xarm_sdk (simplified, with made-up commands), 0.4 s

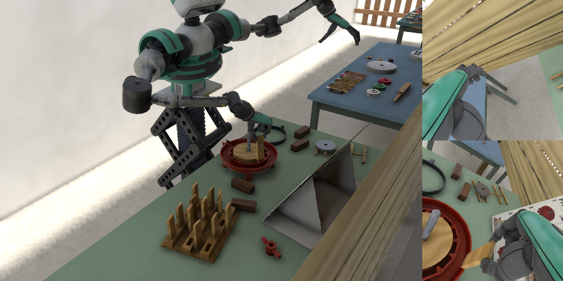R 437 -117 968, 4 9 -100, 42 90 10, 13, tips 15 27 124, 15 67 125, 6 45 63, -10 43 56, -22 42 51. L 485 457 1193, -1 0 -100, -94 -34 1, 96, tips 15 32 111, 21 -125 111, 4 -125 113, -12 -126 108, -30 -122 88. Base. Camera 1065 -1177 1695, -54 66 -52, 78 62 -3
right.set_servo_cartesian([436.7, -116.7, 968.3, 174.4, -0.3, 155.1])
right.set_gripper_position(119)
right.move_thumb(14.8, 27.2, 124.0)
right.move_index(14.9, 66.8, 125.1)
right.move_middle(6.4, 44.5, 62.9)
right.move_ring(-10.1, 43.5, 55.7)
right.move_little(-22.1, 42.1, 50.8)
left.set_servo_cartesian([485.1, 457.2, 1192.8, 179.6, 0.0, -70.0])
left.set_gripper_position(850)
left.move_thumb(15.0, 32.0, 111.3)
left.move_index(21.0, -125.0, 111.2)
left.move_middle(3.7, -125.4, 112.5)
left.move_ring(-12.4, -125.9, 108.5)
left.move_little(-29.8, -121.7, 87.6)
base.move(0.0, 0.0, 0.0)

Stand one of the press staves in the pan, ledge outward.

right.set_servo_cartesian([428.9, -80.2, 952.6, 173.7, -0.4, 169.9])
right.set_gripper_position(4)
right.move_thumb(17.0, 47.2, 117.8)
right.move_index(18.2, 46.3, 118.6)
right.move_middle(6.4, 44.1, 63.6)
right.move_ring(-10.4, 42.8, 55.9)
right.move_little(-21.5, 41.7, 51.1)
left.set_servo_cartesian([484.7, 457.2, 1192.6, 179.6, -0.1, -70.0])
left.move_thumb(15.1, 31.9, 111.5)
left.move_index(20.9, -124.7, 111.7)
left.move_middle(3.8, -125.2, 111.8)
left.move_ring(-12.5, -126.5, 108.6)
left.move_little(-29.8, -121.8, 87.6)
base.move(0.0, 0.1, 0.0)
